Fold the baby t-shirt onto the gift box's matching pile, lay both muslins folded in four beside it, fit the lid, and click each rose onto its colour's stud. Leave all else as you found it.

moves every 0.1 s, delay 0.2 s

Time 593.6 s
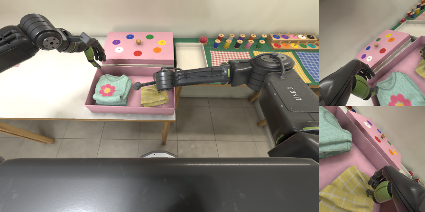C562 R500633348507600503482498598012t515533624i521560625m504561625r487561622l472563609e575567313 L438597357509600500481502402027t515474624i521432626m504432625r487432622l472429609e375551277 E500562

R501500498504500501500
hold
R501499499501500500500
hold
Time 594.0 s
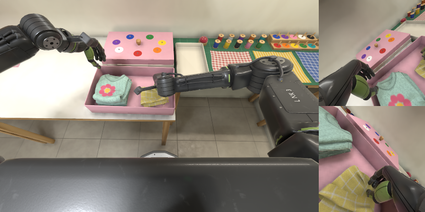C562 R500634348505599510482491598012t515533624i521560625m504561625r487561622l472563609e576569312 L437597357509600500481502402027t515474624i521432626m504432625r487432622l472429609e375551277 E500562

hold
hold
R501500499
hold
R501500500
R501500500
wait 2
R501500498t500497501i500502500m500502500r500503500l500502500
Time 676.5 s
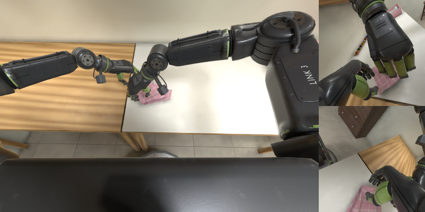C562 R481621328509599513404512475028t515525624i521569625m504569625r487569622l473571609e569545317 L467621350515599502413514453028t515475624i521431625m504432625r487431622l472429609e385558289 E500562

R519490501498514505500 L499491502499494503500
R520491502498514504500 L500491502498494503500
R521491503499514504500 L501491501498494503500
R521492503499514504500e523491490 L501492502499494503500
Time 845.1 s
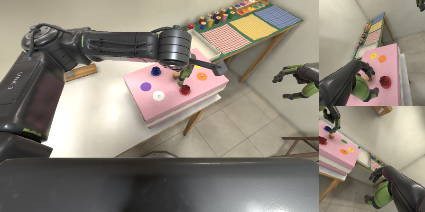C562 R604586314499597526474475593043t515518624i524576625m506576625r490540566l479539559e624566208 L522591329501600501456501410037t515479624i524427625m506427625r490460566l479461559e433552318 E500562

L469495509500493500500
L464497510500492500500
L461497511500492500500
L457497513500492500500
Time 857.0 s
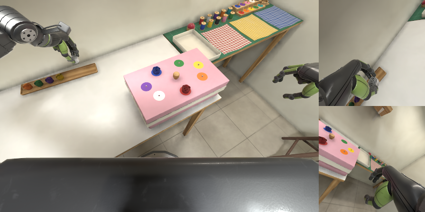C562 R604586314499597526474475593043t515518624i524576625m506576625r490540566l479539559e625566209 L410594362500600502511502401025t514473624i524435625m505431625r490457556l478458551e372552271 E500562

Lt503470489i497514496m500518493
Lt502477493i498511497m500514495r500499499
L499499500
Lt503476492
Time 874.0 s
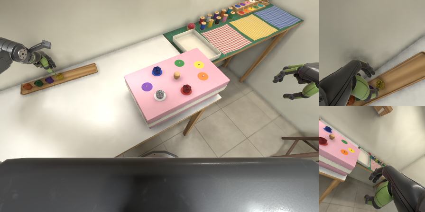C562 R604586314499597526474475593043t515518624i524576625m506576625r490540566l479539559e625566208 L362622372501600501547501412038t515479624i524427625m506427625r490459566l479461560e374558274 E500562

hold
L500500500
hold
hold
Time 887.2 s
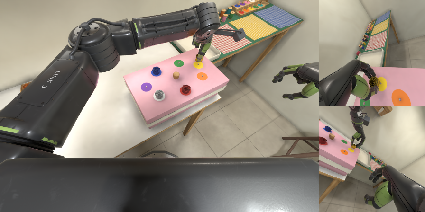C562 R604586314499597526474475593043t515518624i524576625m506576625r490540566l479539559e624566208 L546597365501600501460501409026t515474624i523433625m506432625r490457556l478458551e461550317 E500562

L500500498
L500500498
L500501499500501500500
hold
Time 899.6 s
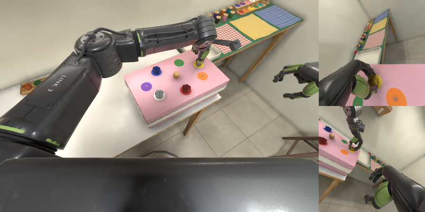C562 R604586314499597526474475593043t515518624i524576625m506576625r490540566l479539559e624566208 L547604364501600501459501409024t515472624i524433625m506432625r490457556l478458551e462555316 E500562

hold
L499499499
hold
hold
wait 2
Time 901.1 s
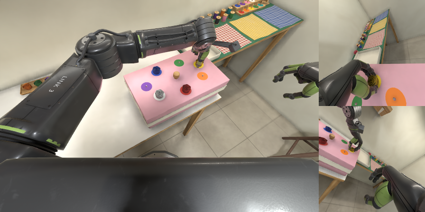C562 R604585314499597526474475593043t515518624i524576625m506576625r490540566l479539559e624566209 L547605364501600501459502409024t515472624i524433625m506432625r490457556l478458551e462555316 E500562

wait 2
L499500499
L499501499
L499500499
L499499498
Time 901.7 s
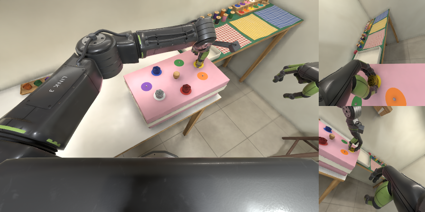C562 R604586314499597526474475593043t515518624i524576625m506576625r490540566l479539559e624566209 L547605364501600501459501409024t515472624i524433625m506432625r490457556l478458551e462555316 E500562

L499499499
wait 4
L499497499
L499496499
hold
hold
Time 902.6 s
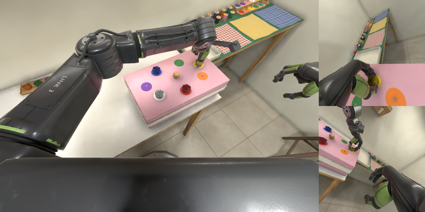C562 R604586314499597526474475593043t515518624i524576625m506576625r490540566l479539559e624566208 L547605364501600501459501409024t515472624i524434625m506432625r490457556l478458551e462555316 E500562

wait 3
L499499499
Lt501479493i498510497m500511496
Lt500493498i499503499m500504499
Lt500501500i500499500m500499500
Lt500503500i500497500m500497500
Lt500504500i500495500m500495500
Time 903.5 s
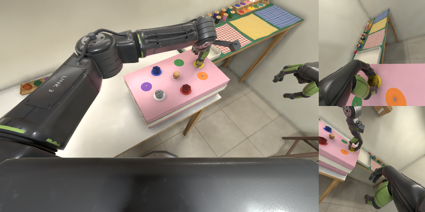C562 R604586314499597526474475593043t515518624i524576625m506576625r490540566l479539559e624566208 L547604364501600501459501409025t515472624i524433625m506432625r490457556l478458551e462555316 E500562

Lt500507500i500494500m500494500r500502504l500502504
Lt500505500m500497500r500501504l500501503
Li500499500m500501500r500502507l501502506
Lm500502500
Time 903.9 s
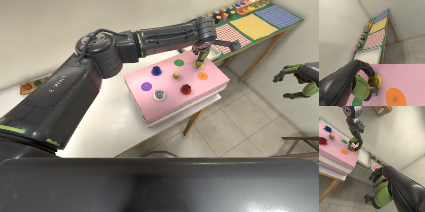C562 R604586314499597526474475593043t515518624i524576625m506576625r490540566l479539559e624566208 L547604364501600501459501409038t515479624i524427625m506425625r490459558l478460553e462555316 E500562

Lm500501500r500501505l500500503
Lt500499500r500500502l500500502
Lr500500502l500500502
hold
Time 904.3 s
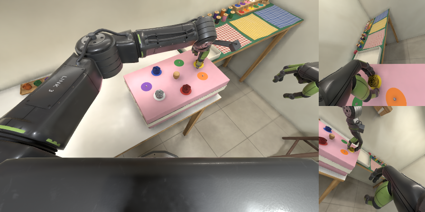C562 R604586314499597526474475593043t515518624i524576625m506576625r490540566l479539559e624566208 L547604364501600501459501409039t515480624i524426625m506427625r490460565l478461558e462555316 E500562

hold
L500496499
L501493499
L502489499
L501486499
L497483499500499500500
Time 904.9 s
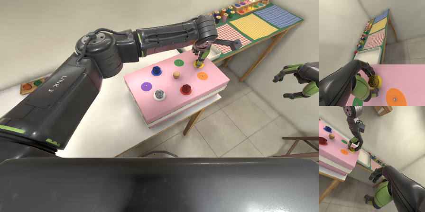C562 R604586314499597526474475593043t515518624i524576625m506576625r490540566l479539559e624566208 L547603364501600501459501409038t515479624i524426625m506427625r490460566l478461560e462555316 E500562

L492482498500498500500
L485484498500495499500
L479485498500493499500
L474487498500492499500
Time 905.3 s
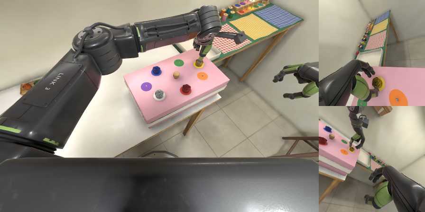C562 R604586314499597526474475593043t515518624i524576625m506576625r490540566l479539559e624566208 L546597364501600501460501408038t515479624i524426625m506427625r490460566l478461560e462552316 E500562

L470489498501493500500e477491504
L465492498501493500500
L462493497500492499500i499499500
L460493497500489499500i500501500
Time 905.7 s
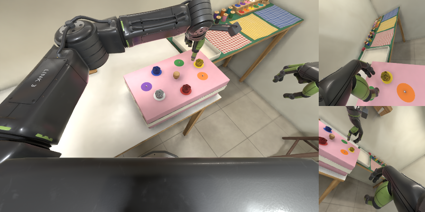C562 R604585314499597526474475593043t515518624i524576625m506576625r490540566l479539559e624566209 L536591363502600502470502405038t515479624i524426625m506427625r490460566l478461560e452548318 E500562

L457495497500487499500i500499500
L455496497500487499500t500495499i500502500m500502499r500500499l501500499
L452497497500487499500t500499500i500501500m500501500r500499500l501500500e467496496
L452497497501487500500t500501500r500500501
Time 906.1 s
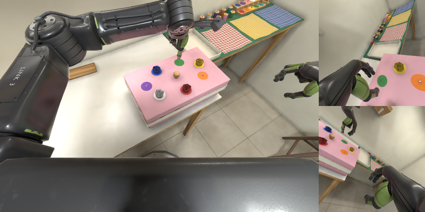C562 R604585314499597526474475593043t515518624i524576625m506576625r490540566l479539559e624565209 L519589363503600503485504401038t515479624i524426625m506427625r490460566l478461560e438548318 E500562

L453498497501488500500t500501501i500499501m500499501r500500501
L454499496500488499500t500501500i500500501
L453499496500488499500i500501500
L452500496500488499500
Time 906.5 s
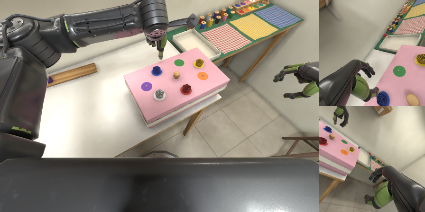C562 R604585314499597526474475593043t515518624i524576625m506576625r490540566l479539559e624566209 L499589362504600505504505400036t515478624i524427625m506428625r490460566l479461559e423548316 E500562

L452500496500488499500e469499486
L451500495501488500500e469497484
L451501495501487500500
L453502495500487499500
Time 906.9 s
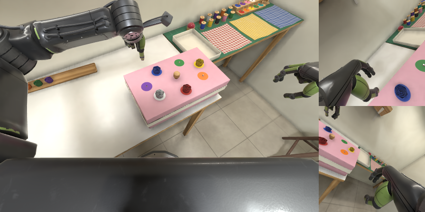C562 R604585314499597526474475593043t515518624i524576625m506576625r490540566l479539559e624566208 L479589361505600506523505403036t515479624i524428625m506427625r490460567l479461559e408549310 E500562

L454502495500488499500
L454502494501488499500
L452504494501487499500e474501477
L451504494500487499500e475498476
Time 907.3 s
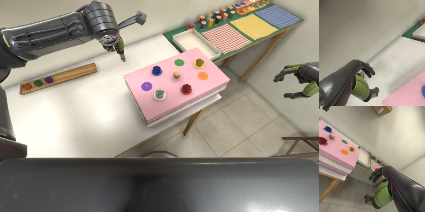C562 R604585314499597526474475593043t515518624i524576625m506576625r490540566l479539559e625566209 L459590359505600508540506409036t515479624i524428625m506427625r490460567l479461559e396550302 E500562

L451504494501487499500
L453505494501487499500
L455504494501488500500
L455505495500488500500
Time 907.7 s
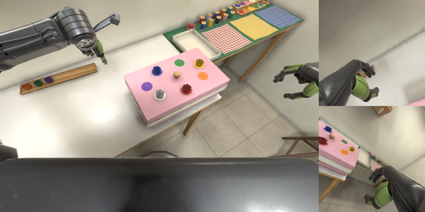C562 R604585314499597526474475593043t515518624i524576625m506576625r490540566l479539559e625566208 L439592357505599511557506418036t515479624i524428625m506427625r490460567l479461559e384550292 E500562

L452506495500487499500
L451507495501486499500e485499475
L453507494501487499500e487496477
L453507495501487499500
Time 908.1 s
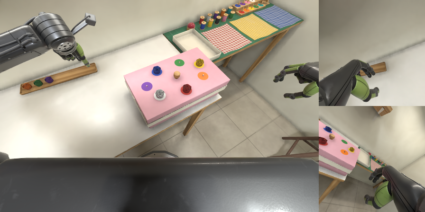C562 R604585314499597526474475593043t515518624i524576625m506576625r490540566l479539559e625566209 L419594356504599512572506430036t515479624i524428625m506427625r490460567l479461559e377551281 E500562

L453508495501487499500
L455507496501487499500
L457509496500487499500
L455509497501487500500
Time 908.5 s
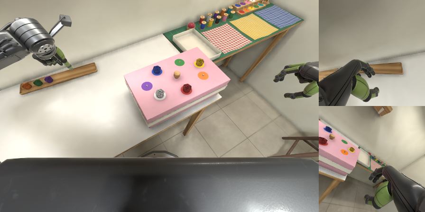C562 R604585314499597526474475593043t515518624i524576625m506576625r490540566l479539559e625566209 L399597354503599514584505446036t515479624i524428625m506427625r490460567l479461559e372550271 E500562

L453510497501487500500
L453510497501488499500
L455510498501489499500
L455510498501489500500
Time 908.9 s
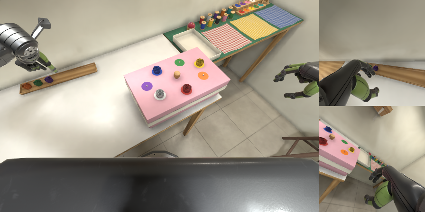C562 R604585314499597526474475593043t515518624i524576625m506576625r490540566l479539559e625566209 L379601353502599515593504463036t515479624i524428625m506427625r490460567l479461559e369551265 E500562

L455511498501490500500e499499497
L456512499501490500500e500498500
L459511500501490499500
L463511500501490499500
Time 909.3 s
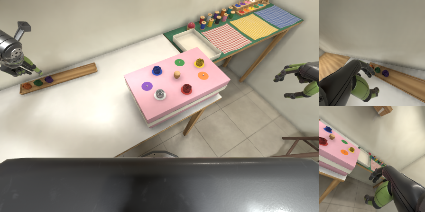C562 R604585314499597526474475593043t515518624i524576625m506576625r490540566l479539559e625566209 L359607352500599516598503478036t515479624i524428625m506427625r490460567l479461559e369552263 E500562

L466511500501490500500
L469510501501490500500
L472510501500490500500
L475510501500493500500
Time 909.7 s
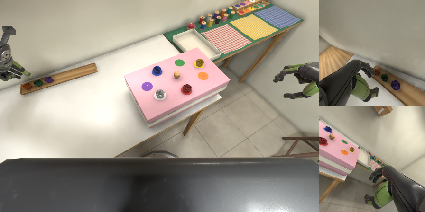C562 R604585314499597526474475593043t515518624i524576625m506576625r490540566l479539559e625566209 L343612352500598518600502493036t515479624i524428625m506427625r490460567l479461559e370553265 E500562

L477510502
L481510502501499501500
L485510502501499501500
L488509503500498500500
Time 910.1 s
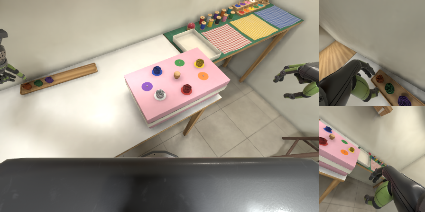C562 R604585314499597526474475593043t515518624i524576625m506576625r490540566l479539559e625566209 L331617353499598518600501503036t515479624i524428625m506427625r490460567l479461559e372555270 E500562

L492509503500498500500
L495507503
L497505502
L499502501500499500500
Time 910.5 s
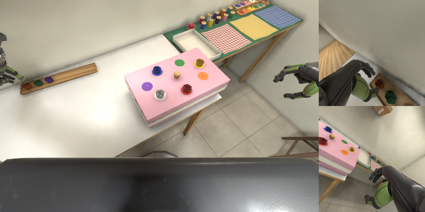C562 R604585314499597526474475593043t515518624i524576625m506576625r490540566l479539559e625566209 L326622354498598518600501505036t515479624i524428625m506427625r490460567l479461559e374558275 E500562

hold
hold
hold
hold
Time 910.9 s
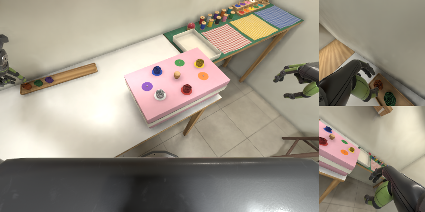C562 R604585314499597526474475593043t515518624i524576625m506576625r490540566l479539559e625566209 L325624355498598518600501507036t515479624i524428625m506427625r490460567l479461559e375559276 E500562

hold
L501499500
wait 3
L501502501
L500506501
L500510501
L500511501
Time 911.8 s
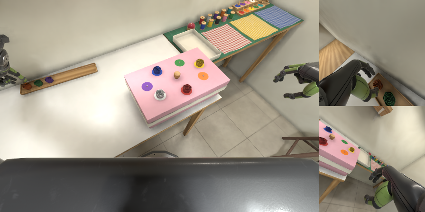C562 R604585314499597526474475593043t515518624i524576625m506576625r490540566l479539559e625566209 L325624355498598518600501507036t515479624i524428625m506427625r490460567l479461559e376559277 E500562

L501511501
L500509500
L500505500
L501501500
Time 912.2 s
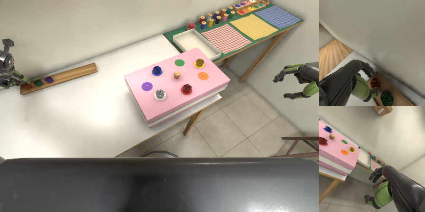C562 R604585314499597526474475593043t515518624i524576625m506576625r490540566l479539559e625566209 L325629356498598518600501507036t515479624i524428625m506427625r490460567l479461559e377561279 E500562

hold
hold
hold
L500501500
L500503499
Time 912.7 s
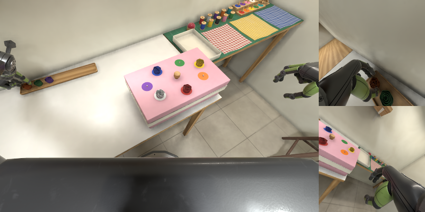C562 R604585314499597526474475593043t515518624i524576625m506576625r490540566l479539559e625566209 L325631356498598518600501507036t515479624i524428625m506427625r490460567l479461559e377562279 E500562

L500504499
L500504499
L500504500
L500504500
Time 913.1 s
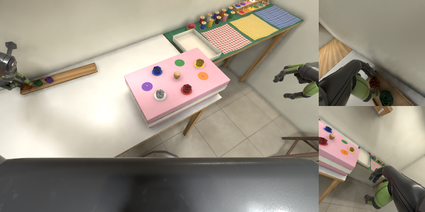C562 R604585314499597526474475593043t515518624i524576625m506576625r490540566l479539559e625566209 L325632356498598518600501507036t515479624i524428625m506427625r490460567l479461559e378563279 E500562

hold
hold
hold
Lt500496500i500505500m500505500
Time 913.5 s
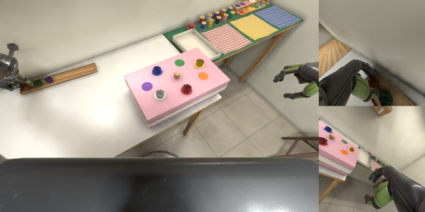C562 R604585314499597526474475593043t515518624i524576625m506576625r490540566l479539559e625566209 L325634356498598518600501507036t515479624i524428625m506427625r490460567l479461559e378564280 E500562

hold
Lt500496500i500505500m500505500
Lt500501500i500505500m500500499
Lt500495499i499502499m500503498r500500499
Lt501484496i499506498m500508497r500500497l500500498
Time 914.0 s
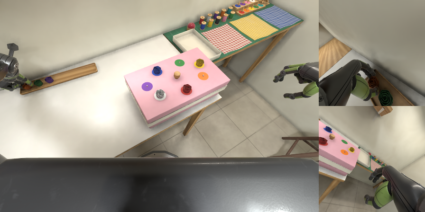C562 R604585314499597526474475593043t515518624i524576625m506576625r490540566l479539559e625566209 L325634356498598518600501507030t515477624i524433625m506431626r490460567l479461559e378564280 E500562

Lt502478494i499507497m500510497
Lt502480495i499508498r500500497l500500497
Lr500500497
Lm499510497r500500497l501500498
